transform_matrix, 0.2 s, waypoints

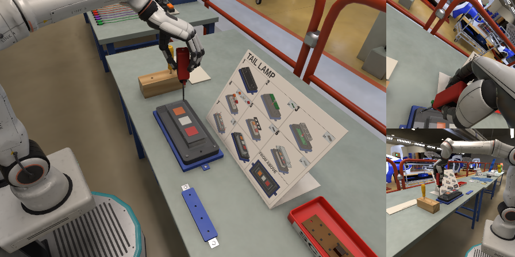R 632 -8 1062, 0 -14 -99, 87 -48 7, 36, tips 18 43 175, 30 99 178, 6 102 178, -18 93 173, -39 96 155. Base. Camera 230 -675 1533, 39 58 -72, 83 -56 0
matrix: 0.485 0.874 0.000 0.632 0.866 -0.481 -0.135 -0.008 -0.118 0.066 -0.991 1.062; gripper: 0.036; thumb: 0.018 0.043 0.175; index: 0.030 0.099 0.178; middle: 0.006 0.102 0.178; ring: -0.018 0.093 0.173; little: -0.039 0.096 0.155
base: 0.000 0.000 0.000

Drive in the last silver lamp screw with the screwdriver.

matrix: 0.486 0.874 -0.014 0.631 0.865 -0.483 -0.134 -0.008 -0.124 0.053 -0.991 1.051; gripper: 0.021; thumb: 0.025 0.074 0.164; index: 0.029 0.076 0.172; middle: 0.006 0.090 0.175; little: -0.039 0.097 0.155
